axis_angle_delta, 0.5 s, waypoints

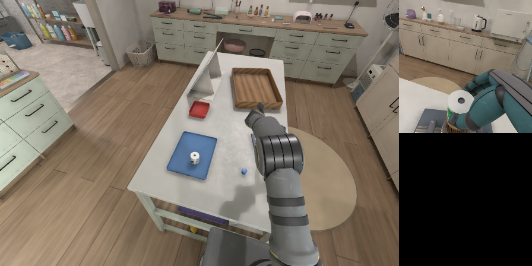R 654 -5 947, 58 -5 -81, -8 -100 1, 36, tips 12 15 104, 17 64 105, 3 65 105. Base. Head 16 48. Camera 16 181 1554, 64 18 -74, 27 -96 0

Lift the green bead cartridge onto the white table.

position: -3.4 5.4 3.3; rotation: 0.00 -0.04 1.00 2.8; gripper: 2.1; thumb: 0.2 2.2 -0.5; index: 0.0 -1.5 -0.3; middle: 0.0 -0.5 -0.1
base: 0.0 0.0 0.0
